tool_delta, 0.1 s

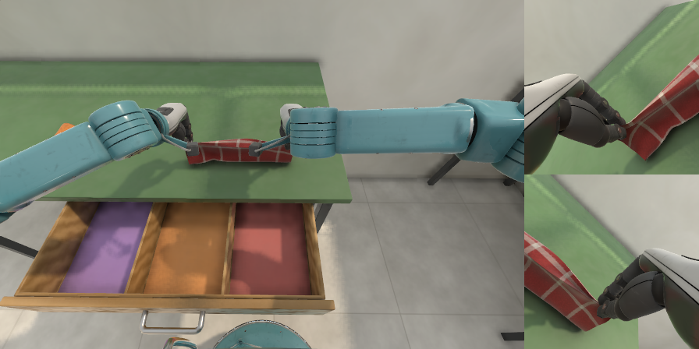R 58 402 390, 0 97 23, 1 -23 97, 0, tips 12 34 126, 21 46 124, 6 49 125. L -180 401 393, 0 97 23, -1 23 -97, 0, tips 16 -38 125, 22 -49 125, 3 -45 124. Base. Head 0 54. Camera 1286, 0 81 58, 100 0 0

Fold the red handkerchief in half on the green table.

R500468519490499500501t506535485i498485492m499491495 L499531519510500500500t503472487i496518491m502506497 B500500500
